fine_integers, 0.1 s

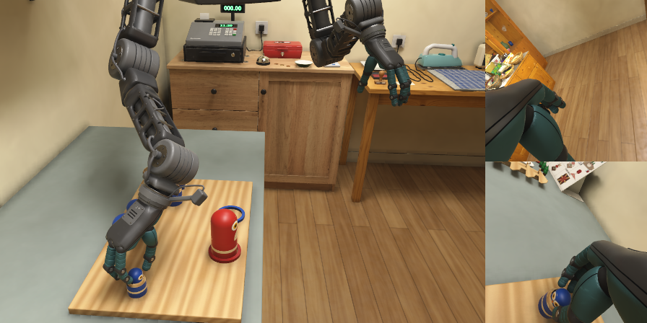R 539 -528 874, -3 -4 -100, 22 -97 3, 28, tips 15 24 125, 24 66 125, 6 68 125, -10 44 56. L 490 146 1104, 0 0 -100, -100 0 0, 96, tips 15 12 123, 21 -106 124, 4 -106 125, -13 -107 122. Base. Camera 1116 -647 1405, -75 47 -47, 52 85 1
53860,-52766,87372,30858,3484,-477,2772,1491,2430,12451,2397,6646,12519,581,6757,12522,-1023,4361,5556,49000,14603,110395,-22214,22214,-2,9600,1505,1198,12309,2111,-10565,12424,398,-10618,12530,-1256,-10691,12154,0,0,0

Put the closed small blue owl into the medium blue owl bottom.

52036,-51495,89791,31278,3535,-22,5132,1492,1332,12450,2400,8000,12524,580,8036,12521,-1022,4050,6172,48983,14594,110389,-22214,22215,-1,9600,1503,1195,12310,2112,-10563,12425,398,-10616,12531,-1257,-10691,12154,7,-2,0
